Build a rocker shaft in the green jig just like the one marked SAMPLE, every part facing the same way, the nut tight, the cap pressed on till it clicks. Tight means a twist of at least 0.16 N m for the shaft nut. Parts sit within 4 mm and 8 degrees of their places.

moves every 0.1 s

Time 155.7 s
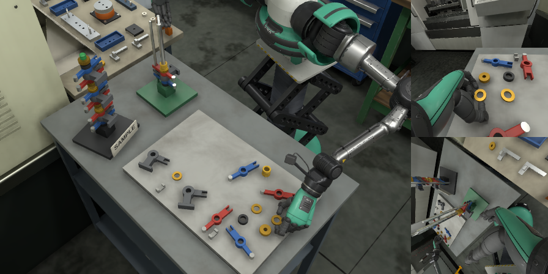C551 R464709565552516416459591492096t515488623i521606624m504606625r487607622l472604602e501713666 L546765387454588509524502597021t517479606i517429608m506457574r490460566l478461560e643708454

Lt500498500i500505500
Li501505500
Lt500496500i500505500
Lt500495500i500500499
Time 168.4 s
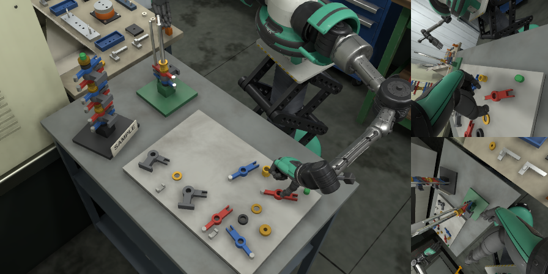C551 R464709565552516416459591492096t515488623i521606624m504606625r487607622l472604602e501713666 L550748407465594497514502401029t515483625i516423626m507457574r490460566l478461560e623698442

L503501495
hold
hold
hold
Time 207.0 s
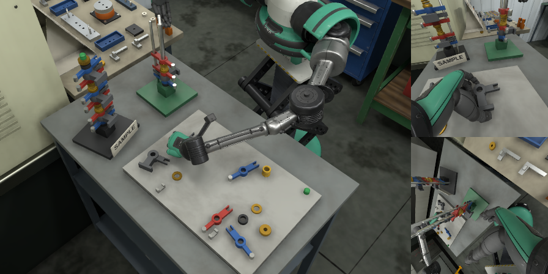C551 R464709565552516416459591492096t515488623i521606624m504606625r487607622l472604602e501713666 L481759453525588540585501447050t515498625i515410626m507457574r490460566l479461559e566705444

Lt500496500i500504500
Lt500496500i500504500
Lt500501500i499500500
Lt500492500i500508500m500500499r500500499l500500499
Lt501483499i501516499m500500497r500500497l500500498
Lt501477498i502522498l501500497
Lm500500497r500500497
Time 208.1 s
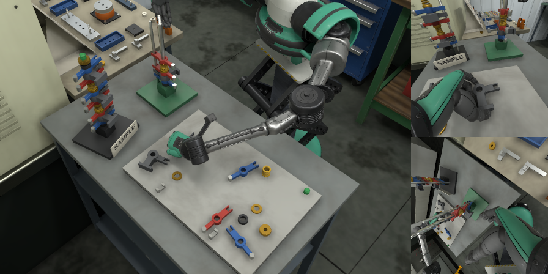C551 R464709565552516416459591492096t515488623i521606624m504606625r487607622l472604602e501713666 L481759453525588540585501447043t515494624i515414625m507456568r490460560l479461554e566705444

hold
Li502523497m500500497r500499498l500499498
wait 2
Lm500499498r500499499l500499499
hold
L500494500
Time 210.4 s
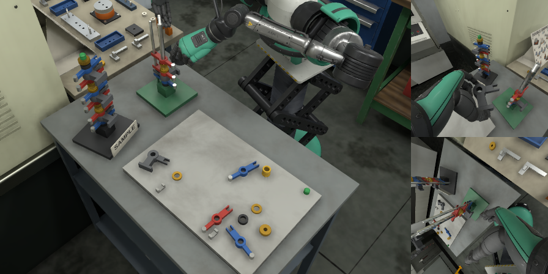C551 R464709565552516416459591492096t515488623i521606624m504606625r487607622l472604602e501712666 L481690488476588540587501550044t514494624i515415625m507455563r490458556l478458551e591666445

L496456532500477500500
L489463535500480500500
L483473538500484499500t503476498r500499500
L477483538500489499500e467473536
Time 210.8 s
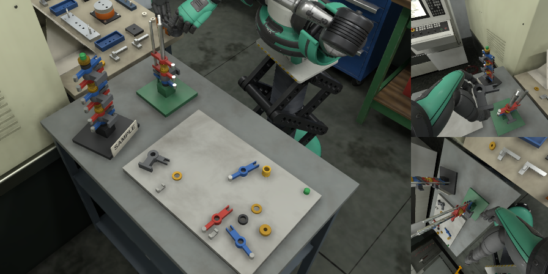C551 R464709565552516416459591492096t515488623i521606624m504606625r487607622l472604602e501712666 L477675502466588532569500573044t514494624i515415625m507455563r490457556l478458551e581650457

L473492536500494500500e468480534
L473499531e471489528
L477501525
L485502516
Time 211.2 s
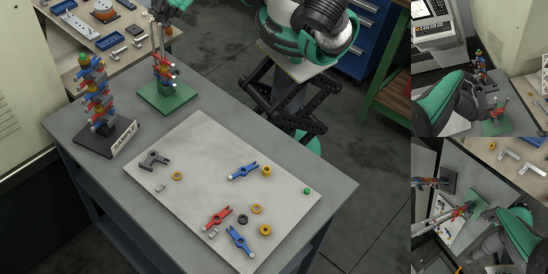C551 R464709565552516416459591492096t515488623i521606624m504606625r487607622l472604602e501712666 L466674515465589530564500576044t515494624i515415625m507455563r490457556l478458551e568644469

L494500507
hold
L502498499501499501500
hold
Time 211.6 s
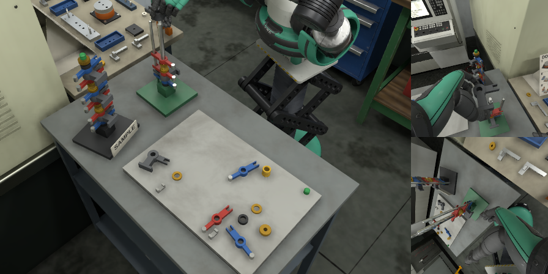C551 R464709565552516416459591492096t515488623i521606624m504606625r487607622l472604602e501712666 L464675517464588530564500577044t515494624i515415625m507455563r490457556l478458551e566644471

hold
hold
hold
hold
L500499508501501501500
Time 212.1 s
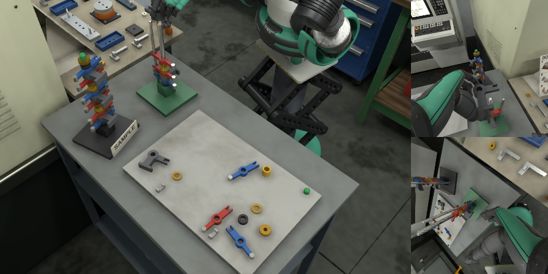C551 R464709565552516416459591492096t515488623i521606624m504606625r487607622l472604602e501712666 L464675517463588530564500577044t515494624i515415625m507455563r490457556l478458551e567644471

L499500515502501503500
L498501519502501504500
L499502518502501504500
L500505511
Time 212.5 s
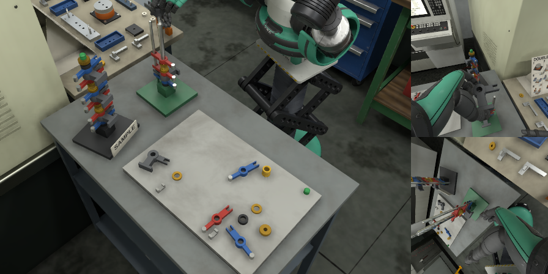C551 R464709565552516416459591492096t515488623i521606624m504606625r487607622l472604602e501712666 L463676524460585533565501576044t515494624i515415625m507455563r490457556l478458551e565644472

L501508504
L501512499e500500500
L500514499e500500499
L500515499e499501498
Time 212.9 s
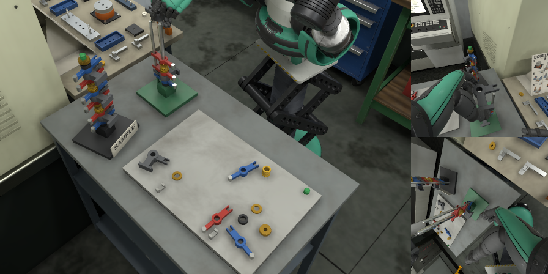C551 R464709565552516416459591492096t515488623i521606624m504606625r487607622l472604602e501712666 L463681525460585533565501576044t515494624i515415625m507455563r490457556l478458551e565644472

L501515500
L500515499
L500513498
L500507498
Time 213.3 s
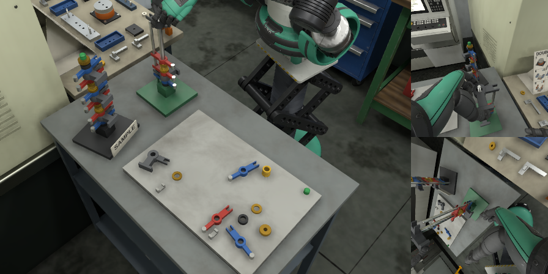C551 R464709565552516416459591492096t515488623i521606624m504606625r487607622l472604602e501712666 L463688524460585533565501576044t515494624i515415625m507455563r490457556l478458551e564645471

hold
hold
hold
hold
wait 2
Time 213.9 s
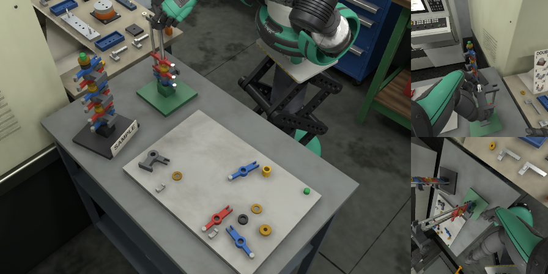C551 R464709565552516416459591492096t515488623i521606624m504606625r487607622l472604602e501712666 L463688524460585533565501576044t515494624i515415625m507455563r490457556l478458551e564646471

L501507500
L501517500
L500530500e495504499
L500539500e493506500
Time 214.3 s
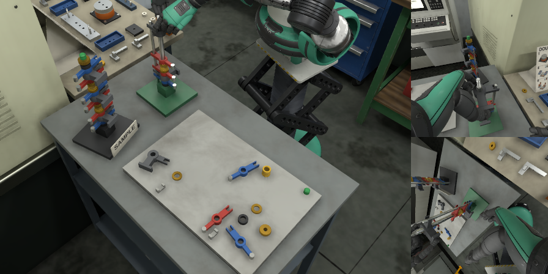C551 R464709565552516416459591492096t515488623i521606624m504606625r487607622l472604602e501712666 L462697524459585533565501576044t515494624i515415625m507455563r490457556l478458551e562647470

L501544501e490508499
L501544501e488510499
L501537501e489508500
L501531500e490508501
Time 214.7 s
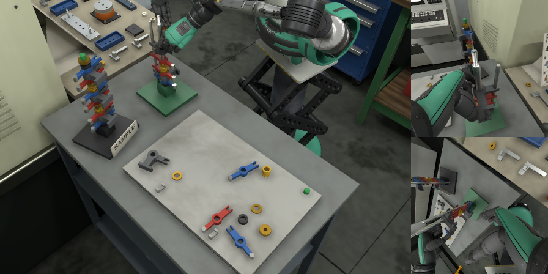C551 R464709565552516416459591492096t515488623i521606624m504606625r487607622l472604602e501712666 L462713524460585533565501576044t515494624i515415625m507455563r490457556l478458551e558651470

L501521500
L501514500
hold
L501501500
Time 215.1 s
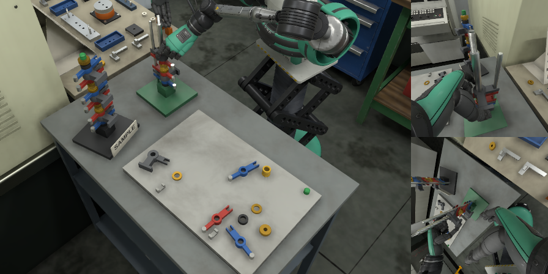C551 R464709565552516416459591492096t515488623i521606624m504606625r487607622l472604602e501712666 L462720524459585533565501576044t515494624i515415625m507455563r490457556l478458551e556653470

hold
hold
hold
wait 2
Le498506496
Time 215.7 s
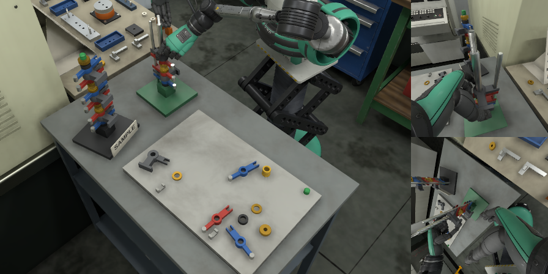C551 R464709565552516416459591492096t515488623i521606624m504606625r487607622l472604602e501712666 L462720524459585533565501576044t515494624i515415625m507455563r490457556l478458551e556653470

Le494519486
L500499500e491530480
Le491534480
Le491537482
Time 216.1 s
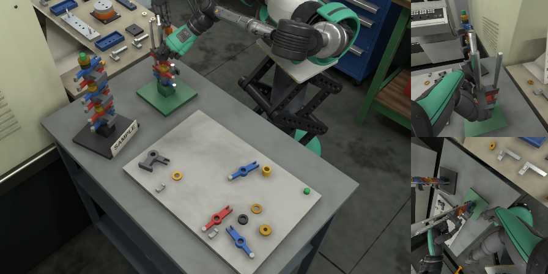C551 R464709565552516416459591492096t515488623i521606624m504606625r487607622l472604602e501712666 L462720524460585533565501576044t515494624i515415625m507455563r490457556l478458551e552663463

Le491538485
Le492538487
Le492538491
Le492538494
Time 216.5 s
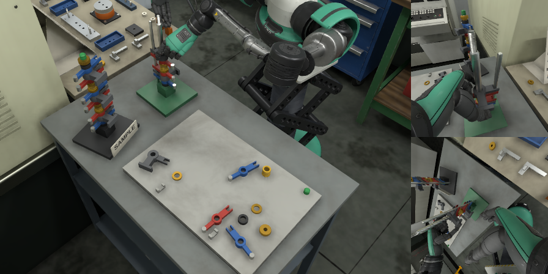C551 R464709565552516416459591492096t515488623i521606624m504606625r487607622l472604602e501712666 L462720524460585533565501576044t515494624i515415625m507455563r490457556l478458551e549679458

Lt501476498e494530497
hold
hold
hold
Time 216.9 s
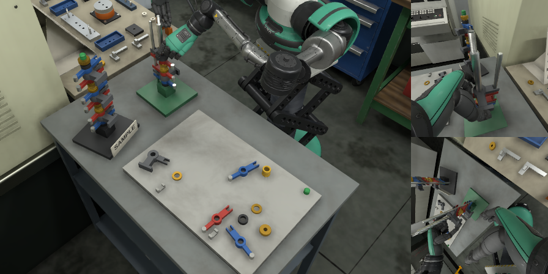C551 R464709565552516416459591492096t515488623i521606624m504606625r487607622l472604602e501712666 L462720524459585533565501576044t514494624i515415625m507455563r490457556l478458551e547686457

hold
Lt502477498i502522498
L500500500t501489500i501510500
Lt500501500i500499500
hold
Lt500501500i500499500
Lt500502500i500498500
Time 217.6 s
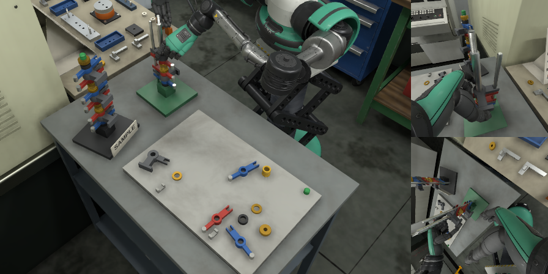C551 R464709565552516416459591492096t515488623i521606624m504606625r487607622l472604602e501712666 L462720524459585534565501576047t514496624i515413625m507455563r490457556l478458551e547686457

Lt500503500i500497500
Lt501506500i500493500m500501505r500500503l500501501
Lt501504500m500500506r500503506l501502505
Lt501502500i500497500m500500506r500501504l500502504
